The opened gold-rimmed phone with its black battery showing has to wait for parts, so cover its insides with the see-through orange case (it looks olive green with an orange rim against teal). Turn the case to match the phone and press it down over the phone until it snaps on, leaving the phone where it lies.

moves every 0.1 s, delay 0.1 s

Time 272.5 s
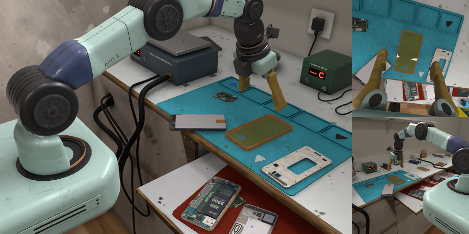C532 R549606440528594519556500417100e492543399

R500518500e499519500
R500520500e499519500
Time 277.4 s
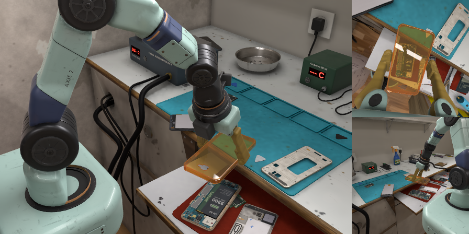C532 R521616400522593529581500441081e467530373

R489500485499496501500
R495500494
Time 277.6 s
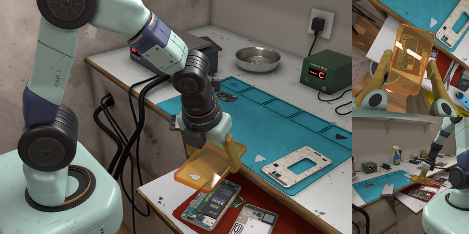C532 R518615396521593530583500444081e465529373

hold
hold
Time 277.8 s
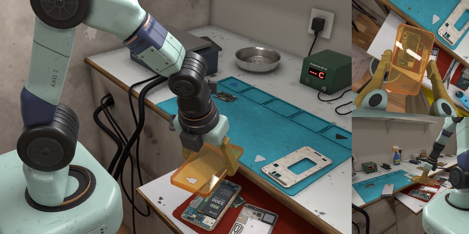C532 R516615395520593530584500445081e464529372

R500501500
R500504500e500504500
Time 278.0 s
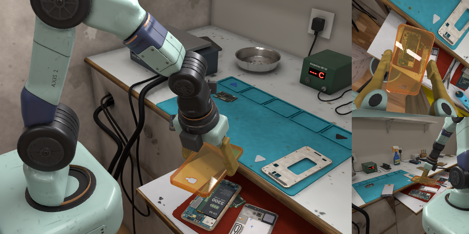C532 R516615395520594530584500445081e464529372

R501511500e500511500
R501518500e500518500
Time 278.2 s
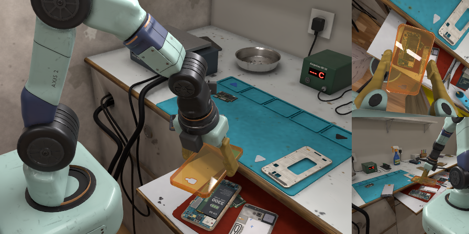C532 R516616395519594530584500445081e464530372

R500524500e501522500
R500527500e502523500
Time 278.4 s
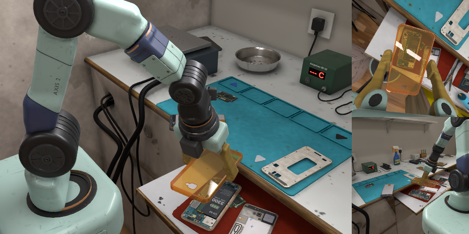C532 R516620395519594530584500445081e465533372

R500526500e502523500
R500523500e500522500
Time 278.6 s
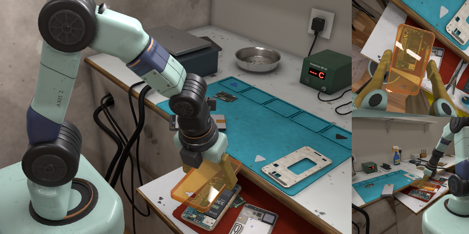C532 R516627395519593530584500445081e466541372

R500521500e499521500
R500521500e499521500
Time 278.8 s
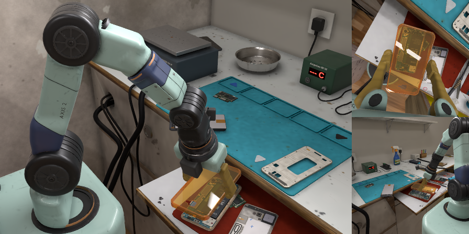C532 R516632395519593530584500445081e466545372

R500521500e499521500
R500518500e497521499
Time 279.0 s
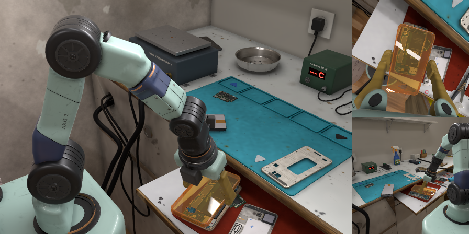C532 R516636395520593530584500445081e466550372

R500511499e495517499
hold
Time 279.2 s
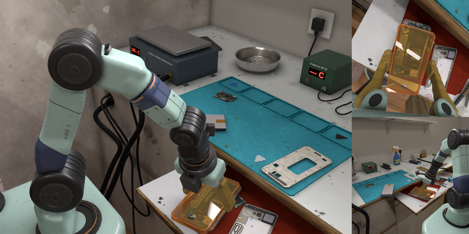C532 R516640395519594530584500445081e464554372

R500500500
hold
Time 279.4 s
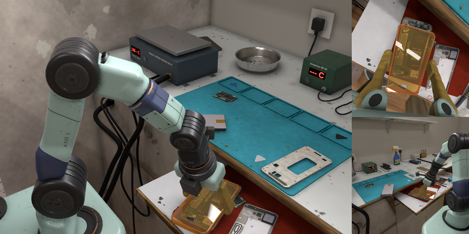C532 R516640395520593530584500445081e464554372

hold
hold
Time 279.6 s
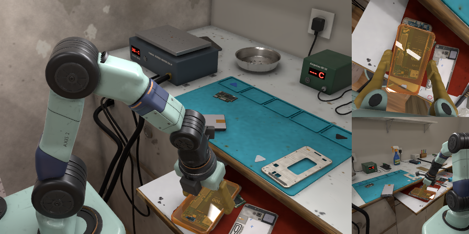C532 R516640395519594530584500445081e464554372

R504500506
R508501512
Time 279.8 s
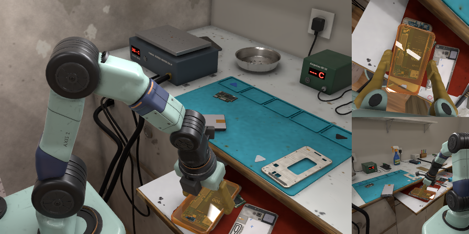C532 R516640395519594530584500445081e464554372

R508501514
R506500511
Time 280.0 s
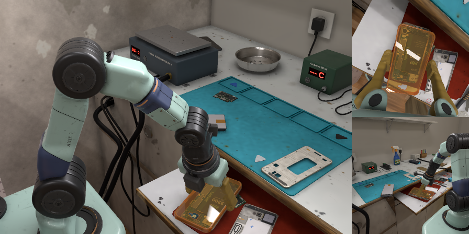C532 R519641399519594529584500445081e467555373

R504501505501500499500
hold
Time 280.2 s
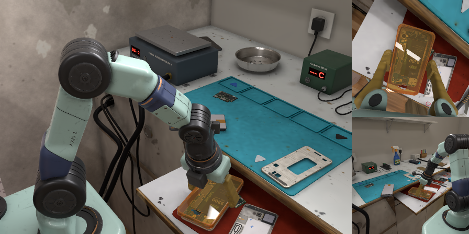C532 R520641400519593530584500445081e468555374

R500502500
hold
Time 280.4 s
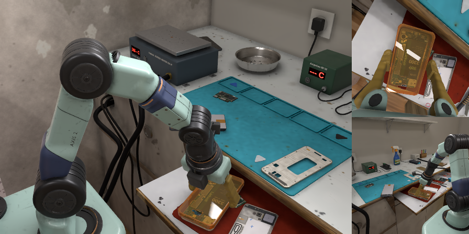C532 R520641400520593530584500445081e468555374

R500501500
hold
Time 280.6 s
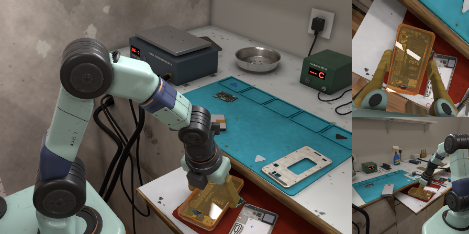C532 R520641400520593530584500445081e468555374

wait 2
R501501501
R501502502
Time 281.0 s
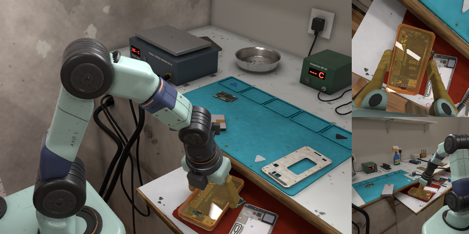C532 R520641400520593530584500445081e468555374

R501503501
R500505500
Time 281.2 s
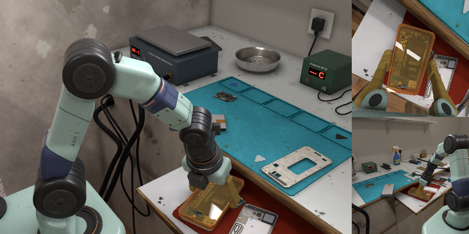C532 R520642401520593530584500445081e468556374

R500506500
R500505500
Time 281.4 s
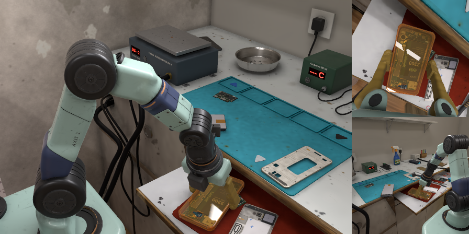C532 R520643401520593530584500445081e469556374

R500503500
R500502500
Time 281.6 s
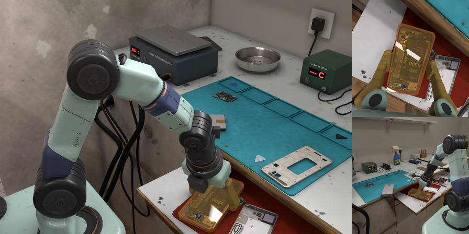C532 R520644401520593530584500445081e470556375

hold
R501502500
hold
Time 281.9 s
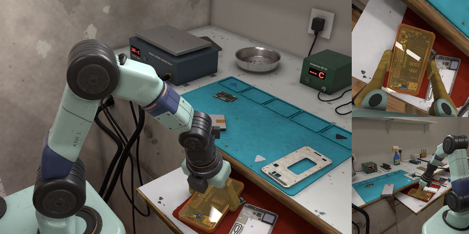C532 R520644401520593530584500445081e470556375

hold
R501501500
R500500500500499500510
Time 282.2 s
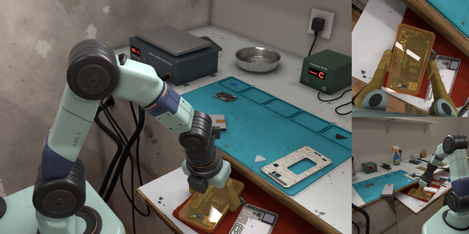C532 R520644401520593530584500445081e470556375

hold
hold
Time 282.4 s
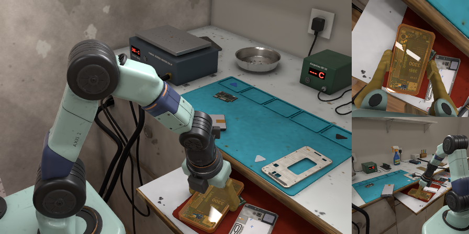C532 R520644401520593530584500446081e470556374

hold
R501499500
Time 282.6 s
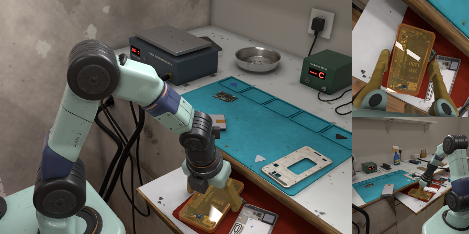C532 R520644401520593530584500446091e470556374

R500493501
R499487501
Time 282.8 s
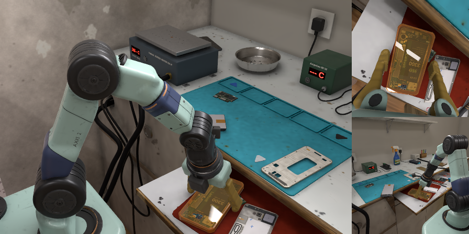C532 R520644401520593530584500446091e470556374

R499489500
hold
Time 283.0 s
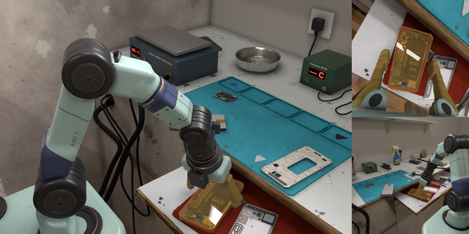C532 R520640401520593530584500446091e468555374

hold
R500500500500500500460
R500500500500500500460
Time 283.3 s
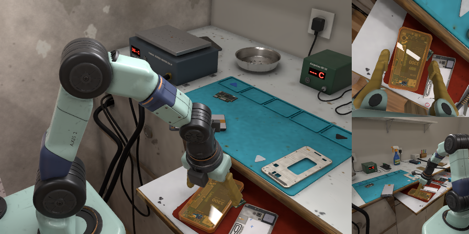C532 R520640401520593530584500446091e467555374

R500500500500500500460
hold
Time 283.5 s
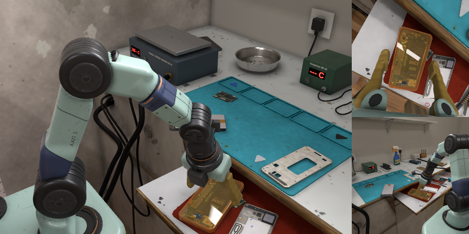C532 R520640401520593530584500446083e468555374

R500500500500500500473
hold
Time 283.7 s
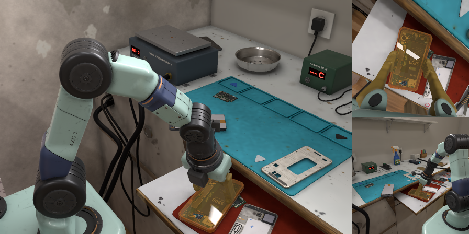C532 R520640401520593530584500446047e468555374

hold
hold
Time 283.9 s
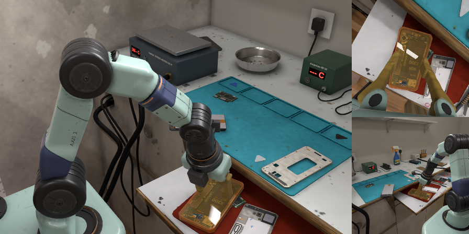C532 R520640401520593530584500446045e468555374

R500502500
R500504500
R500506500
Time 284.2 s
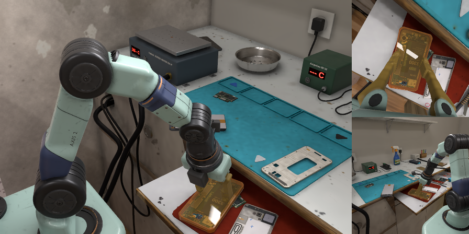C532 R520640401520593530584500446045e468555374

R500507500
R500508500
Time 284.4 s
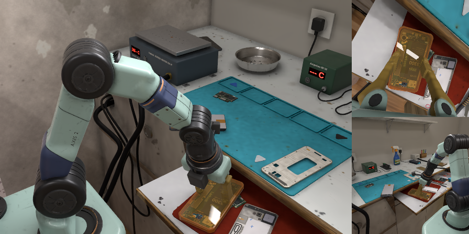C532 R520642401520593530584500446045e468556374

R500509500
R500509500
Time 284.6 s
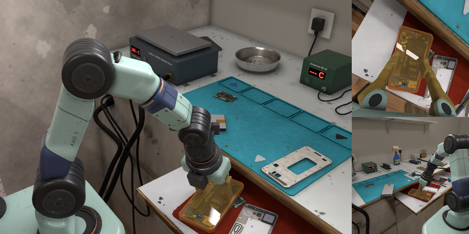C532 R520642401520593530584499446045e469556374

R500510500
hold
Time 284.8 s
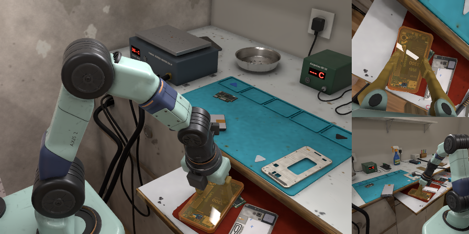C532 R520642401521593531584499446045e469556374

hold
hold
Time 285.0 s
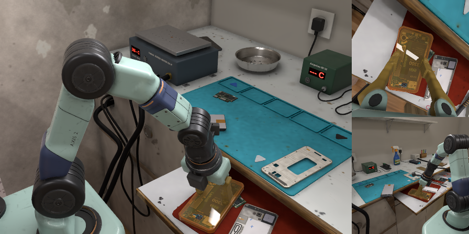C532 R520642401521593531584499446045e469556374

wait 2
R500499501
R499487500499500501540
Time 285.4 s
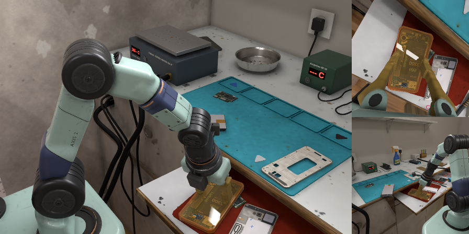C532 R520642401520593531584499446045e469556374

R497470495500500500540
R492457488500500500540
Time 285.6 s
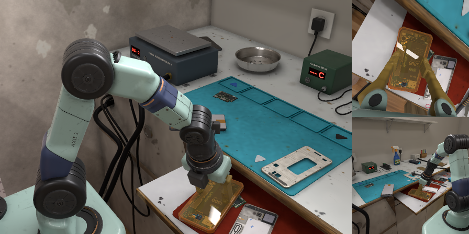C532 R520638401519593530584500446045e465555373

R490455484500500500540
R490458483500500501540
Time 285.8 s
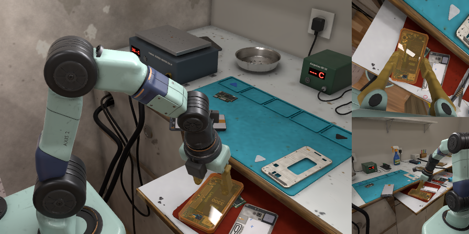C532 R518631398520593530584500446055e461554372

R492468486500500501520
R494479490
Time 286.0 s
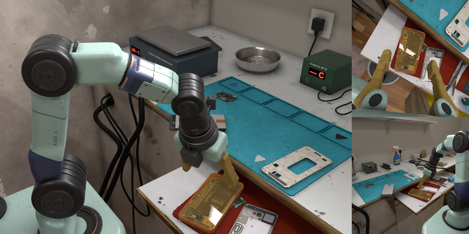C532 R516620394520593530584500446087e454553371

R497490495
hold
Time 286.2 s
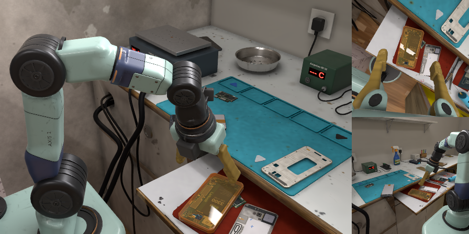C532 R515617392520593530584500445100e453553371

hold
hold
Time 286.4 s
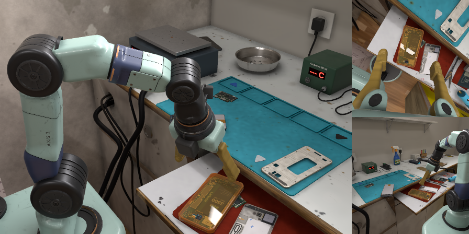C532 R515616392519593530584500446100e453553371

hold
hold
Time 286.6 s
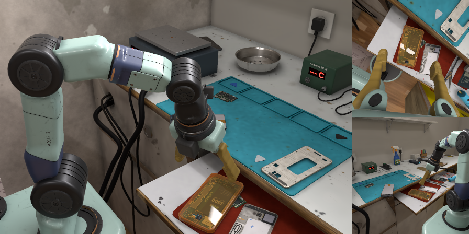C532 R515616392519593530584500446100e453553371

hold
hold
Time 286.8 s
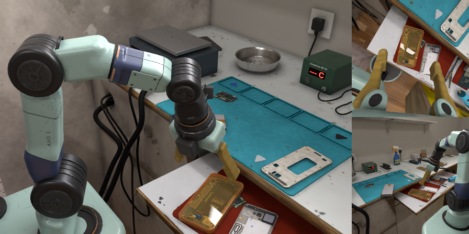C532 R515616392519593530584500446100e453553371

hold
hold
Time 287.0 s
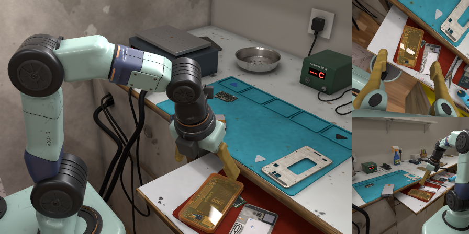C532 R515616392519593530584500446100e453553371

hold
hold
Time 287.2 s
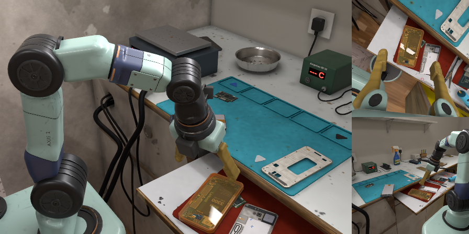C532 R515616392519593530584500446100e453553371

hold
hold
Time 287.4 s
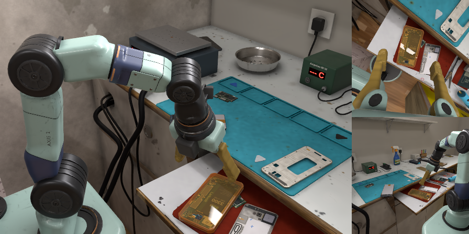C532 R515616392519593530584500446100e453553371

hold
hold
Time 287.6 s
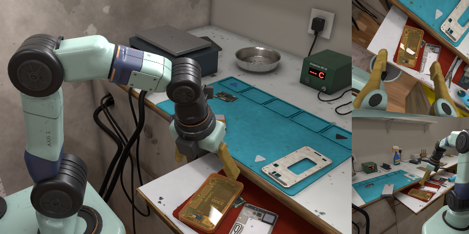C532 R515616392519593530584500446100e453553371

hold
hold
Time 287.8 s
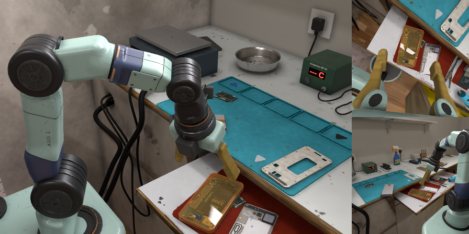C532 R515616392519593530584500446100e453553371

done
